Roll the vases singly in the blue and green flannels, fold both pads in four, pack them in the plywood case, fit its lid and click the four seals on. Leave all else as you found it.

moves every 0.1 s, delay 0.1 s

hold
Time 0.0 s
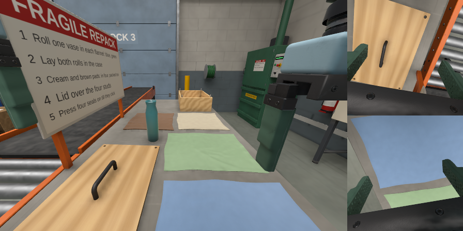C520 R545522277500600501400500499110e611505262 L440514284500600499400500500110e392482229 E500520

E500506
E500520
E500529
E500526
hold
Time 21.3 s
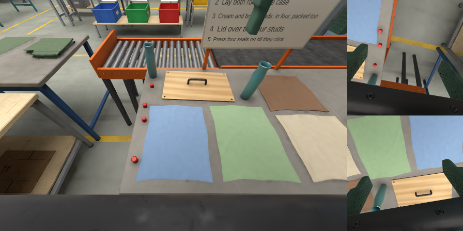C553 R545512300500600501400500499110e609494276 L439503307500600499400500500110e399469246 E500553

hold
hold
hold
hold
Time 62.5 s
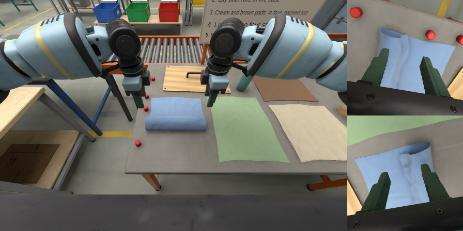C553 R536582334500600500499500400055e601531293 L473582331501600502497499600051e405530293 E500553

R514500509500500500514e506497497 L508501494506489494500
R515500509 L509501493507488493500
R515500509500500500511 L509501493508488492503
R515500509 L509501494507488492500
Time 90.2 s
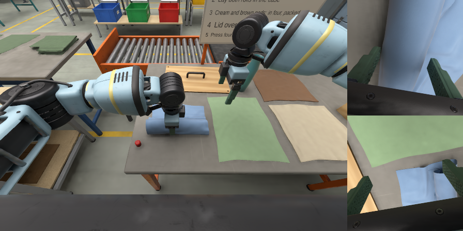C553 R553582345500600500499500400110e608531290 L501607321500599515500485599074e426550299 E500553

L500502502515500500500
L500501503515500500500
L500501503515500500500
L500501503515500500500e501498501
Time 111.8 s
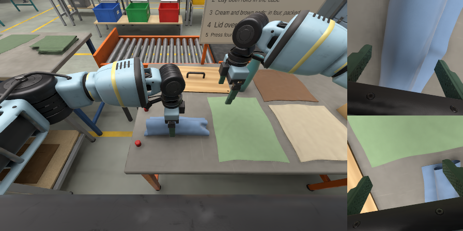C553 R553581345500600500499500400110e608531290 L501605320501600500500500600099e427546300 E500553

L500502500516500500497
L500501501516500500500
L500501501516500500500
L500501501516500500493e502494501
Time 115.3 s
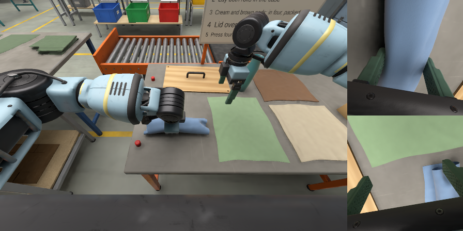C553 R553581345500600500499500400110e608531290 L501607322501596528500472596056e425544299 E500553

L500499499485500500500
L500499500485500500500
L500499500486500500500
L500499499486500500500e507500501
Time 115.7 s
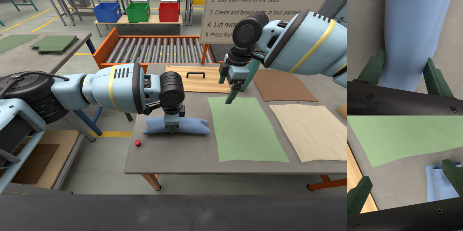C553 R553581345500600500499500400110e608531290 L501607321501600508500492600056e426545299 E500553

L500499499486500500500
L499499499486500501500
L500499499485500500500
L500499499485500500500
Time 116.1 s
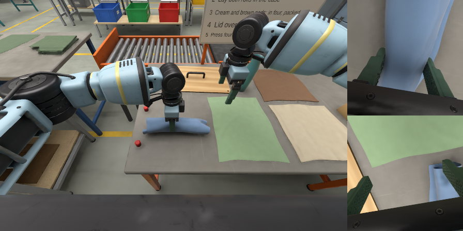C553 R553581345500600500499500400110e608531290 L501607321500599483500517599056e431547300 E500553

L500499499486500500500
L500499499486500500500
L499499499485500500500
L499500499486500500500
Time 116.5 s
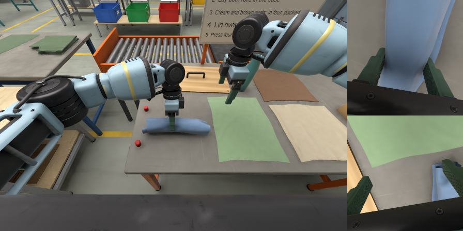C553 R553581345500600500499500400110e608531290 L501606321501594465500535594056e435550300 E500553

L500501499487500501500
L500501499488500501500
L500501500491500500500
L500501500494500500500
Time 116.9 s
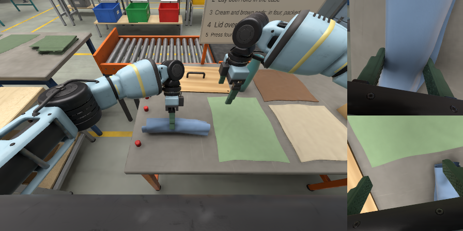C553 R553581345500600500499500400110e608531290 L501607320500584446500554584056e443553299 E500553

hold
L500500499499501500500
hold
hold
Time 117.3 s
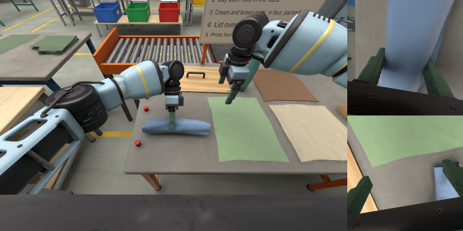C553 R553581345500600500499500400110e608531290 L501607320500581441500559581056e446553299 E500553

hold
L500500499500499500510
L500499498500499500521
L500497497
L500496498500500500512
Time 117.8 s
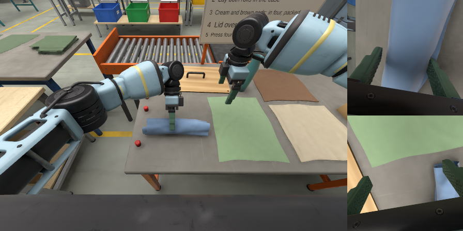C553 R553581345500600500499500400110e608531290 L501607320501581441500559581076e446554299 E500553

L500496500503500500500
L500496501506500500504e491492502
L500497501509501500500
L500499502511500500504
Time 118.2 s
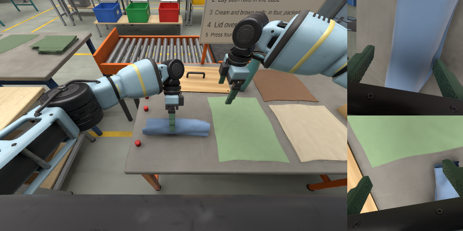C553 R553581345500600500499500400110e608531290 L501605319501583445500555583092e443552300 E500553

L500501502513500500500
L500501503516500500504
L500500502517500500500
L500499501516500500500
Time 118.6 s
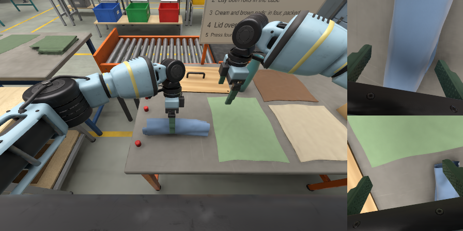C553 R553582345500600500499500400110e608532290 L501605320500594466500534594100e434549300 E500553

L500499501516500500500e485490500
L500500500515500499500
L500500500515500499500
L500501500516500500500
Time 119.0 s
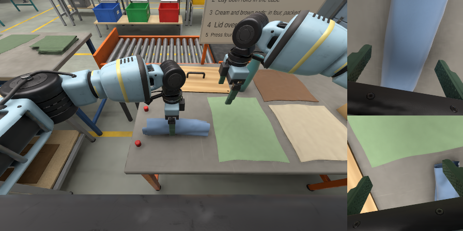C553 R553581345500600500499500400110e608531290 L501605320501599487500513599100e429545300 E500553

L501501499516500500500
L500501500516500500500
L500502500516500500500
L500502501516500500495e498494500
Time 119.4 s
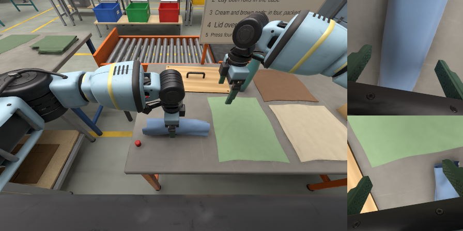C553 R553581345500600500499500400110e608531290 L501606320501599512500488599100e426544300 E500553

L500501501516500500500
L500501501516500500494
L500502501515499500495
L500501500515500500496
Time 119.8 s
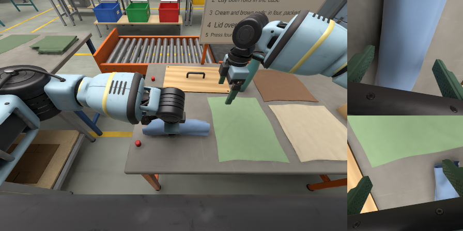C553 R553582345500600500499500400110e608532290 L501607321501593536500464593091e425542300 E500553

L500501500513500500500
L500501500510500500494
L501502501
L501502503501500500494
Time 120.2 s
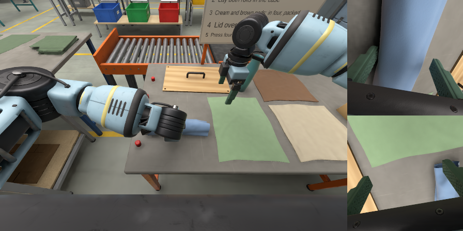C553 R553582345500600500499500400110e608531290 L501607321501585553500447585081e426543300 E500553

L500502504
L499502502500500501494
hold
L500501500500500500495
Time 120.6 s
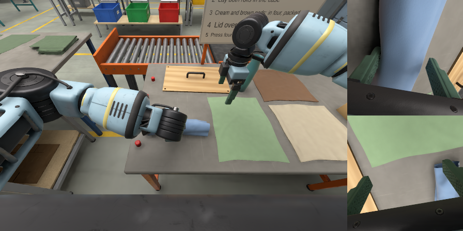C553 R553582345500600500499500400110e608531290 L501608322500584554500446584069e427544300 E500553

hold
L500501500500500500494
hold
L500500500500500500494
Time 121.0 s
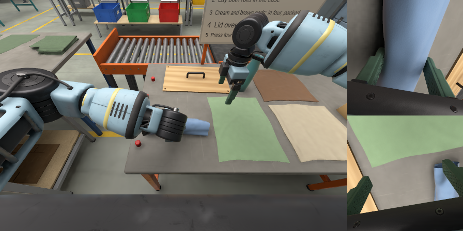C553 R553582345500600500499500400110e608531290 L501608322500584554500446584058e427544300 E500553

hold
L500500500500500500494
hold
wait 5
L500499500497500500500
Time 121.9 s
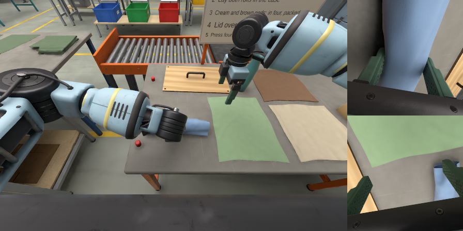C553 R553582345500600500499500400110e608531290 L501608322500584554500446584056e427544300 E500553

L500498500493500500500e498495500
L500497500490500500500
L500497500487500500500
L500498499486500499500
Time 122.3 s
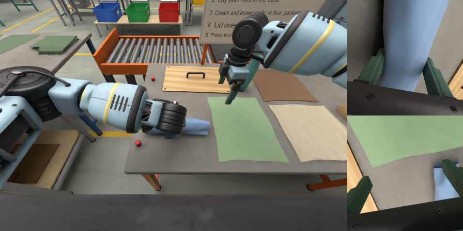C553 R553582345500600500499500400110e608531290 L501608322500589546500454589056e426543300 E500553

L500498499486500499500
L500499499486500500500
L500499499486500500500
L500499499486500500500
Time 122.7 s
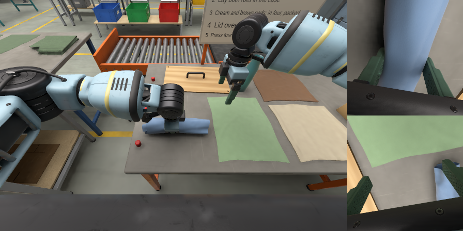C553 R553582345500600500499500400110e608532290 L501607322501597525500475597056e425543300 E500553

L500499499486500500500
L500499499487500500500
L500500499486500500500e506502501
L500500499486500500500
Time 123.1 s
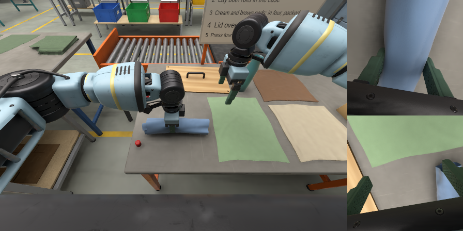C553 R553582345500600500499500400110e608532290 L501607321501600501500499600056e428545300 E500553

L500499499486500500500
L500500499486500500500
L500501499486500500500
L499502499487500501500
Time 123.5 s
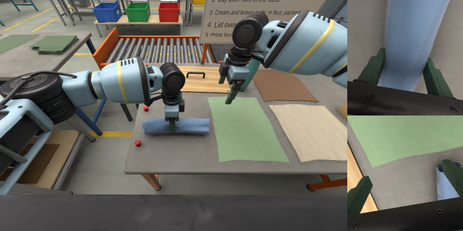C553 R553581345500600500499500400110e608531290 L501607321501598482500518598056e430546300 E500553

L500501499489500501500
L500501499491500500500
L500502499494500500500
L499502499497500500500
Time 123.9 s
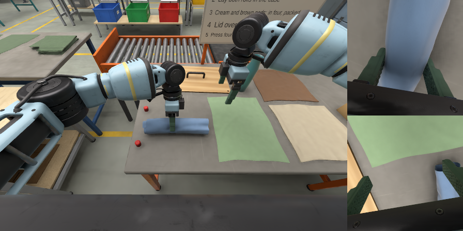C553 R553581345500600500499500400110e608531290 L501607320501594465500535594056e435549300 E500553

hold
hold
hold
L500502500500500500510
L500501500500500500517
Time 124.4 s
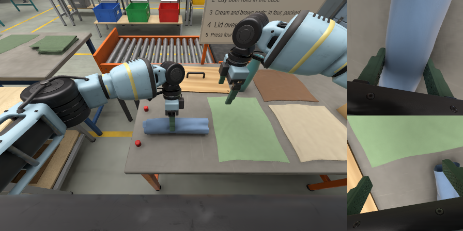C553 R553581345500600500499500400110e608531290 L501608320501593463500537593056e436550300 E500553

L499500500
L499498500500500501510
L500497501501500500500
L501496502502500500500
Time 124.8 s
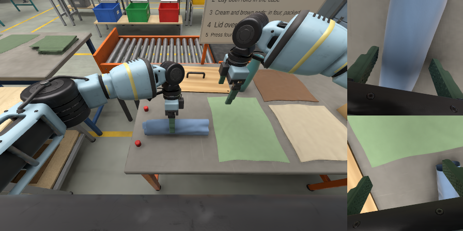C553 R553581345500600500499500400110e608531290 L501607320500593463500537593082e436550300 E500553

L500490504503500500500
L500484505505500500505e497486502
L499477506507500500500e494481502
L499472506508500500496
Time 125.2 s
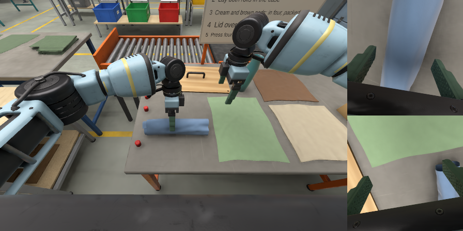C553 R553581345500600500499500400110e608531290 L501603322501594467500533594087e435546300 E500553

L496474502508500500500
L491479497508500500494
L483482491508500500500
L477483486508500500494
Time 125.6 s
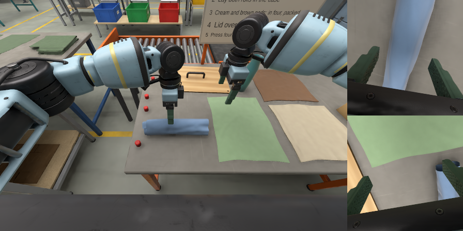C553 R553582345500600500499500400110e608531290 L499592323500598479500521598077e430539300 E500553

L472486484507500500500
L470490483506500500494e464489490
L471494484505500500500
L473496485504500500494
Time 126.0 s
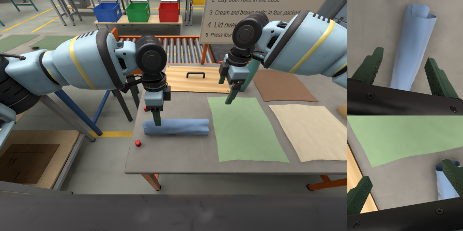C553 R553582345500600500499500400110e608531290 L486586315501600492500508600065e410534296 E500553

L474497486503500500500
L472498486502500500494
L472499486502500500500
L472499486502500501494
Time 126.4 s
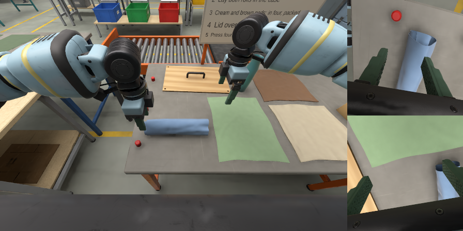C553 R553582345500600500499500400110e608532290 L475585309501600496500504600053e401533291 E500553

L475499488
L479499490501500500494
L485500493501500500500e485497489
L489500495501500500495
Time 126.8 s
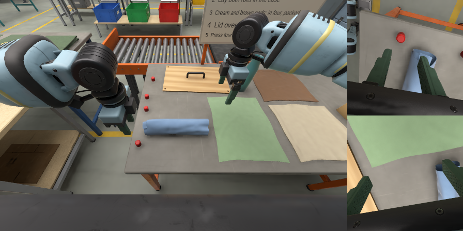C553 R553582345500600500499500400110e608532290 L464585304501600499500501600041e390534284 E500553

L494500497
hold
hold
hold
B500498500
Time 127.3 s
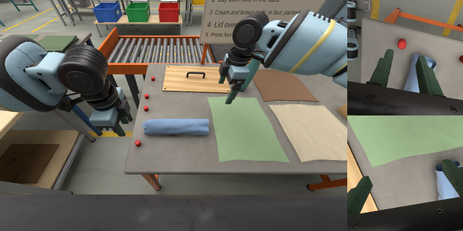C553 R553581345500600500499500400110e608531290 L461584302501600500500500600036e387533282 E500553

B500494500
B500490500
B500486500
B500482500
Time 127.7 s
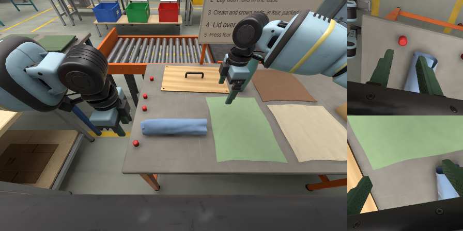C553 R553581345500600500499500400110e607531290 L461584302501600500500500600036e386533282 E500553

B500479500
B500476500
B500473500
B500470500
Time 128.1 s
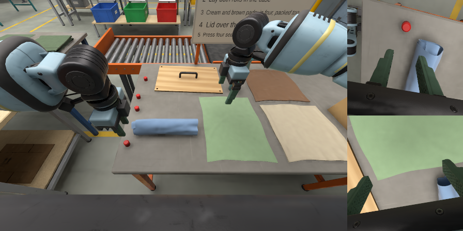C553 R553581345500600500499500400110e608531290 L462584302501600500500500600036e387533282 E500553

B500468500
B500466500
B500464500
B500463500
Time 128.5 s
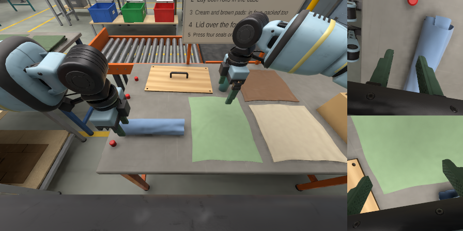C553 R553581345500600500499500400110e608531290 L462584302501600500500500600036e387533282 E500553

B500463500
B500462500
B500462500
B500463500
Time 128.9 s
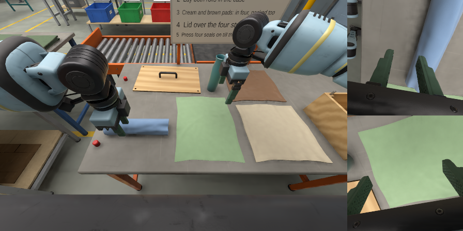C553 R553581345500600500499500400110e606531290 L461584302501600500500500600036e385533282 E500553

B500465500
B500466500
B500468500
B500470500
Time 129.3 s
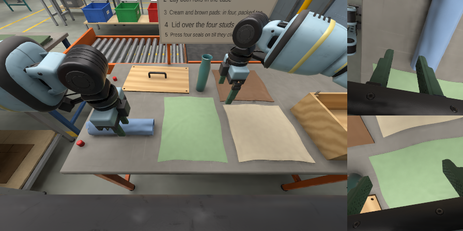C553 R553581345500600500499500400110e606531290 L461584302501600500500500600036e385533282 E500553

B500473500
B500476500
B500480500
B500483500
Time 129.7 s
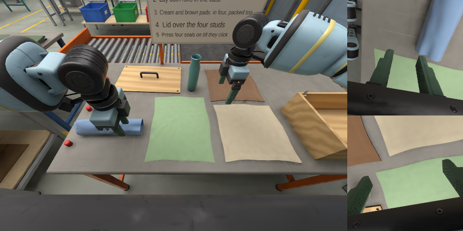C553 R553581345500600500499500400110e606531290 L461584302500600500500500600036e386533282 E500553

B500487500
B500491500
B500495500
hold
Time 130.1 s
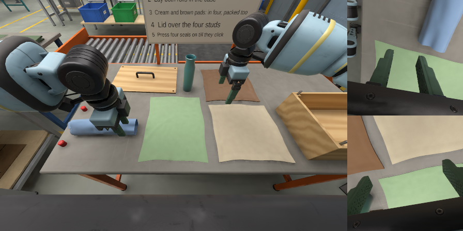C553 R553581345500600500500500400110e607531290 L461584302500600500500500600036e386533282 E500553

hold
R498500500502502502500
R496500500504505504500
R494500500505508507500
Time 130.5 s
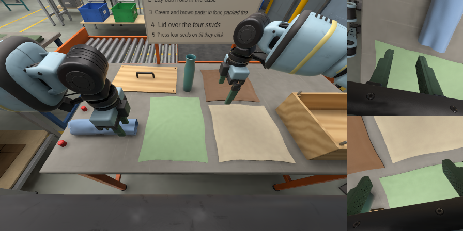C553 R552581345497600503496503400110e609532289 L461584302501600500500500600036e387533282 E500553

R491500500506510509500
R491500501507511509500
R490500501508511509500
R490500501508511509500
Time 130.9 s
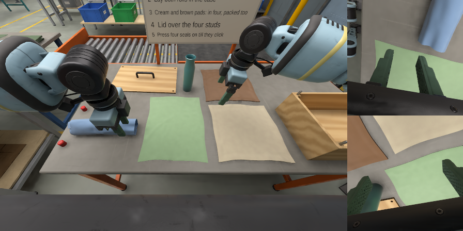C553 R549581345486598513481511402110e613534287 L461584302501600500500500600036e387533282 E500553

R491499502508510509500
R491499502508510510500
R491500502508511510500
R490500502508511509500
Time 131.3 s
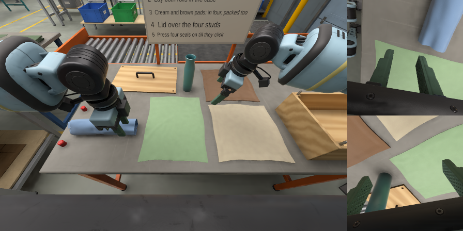C553 R544581346475592530461519410110e619537282 L461584302501600500500500600036e387533282 E500553

R491499502507510509500
R491498502507510510500
R492500502508511509500e505504495
R491500503508511509500
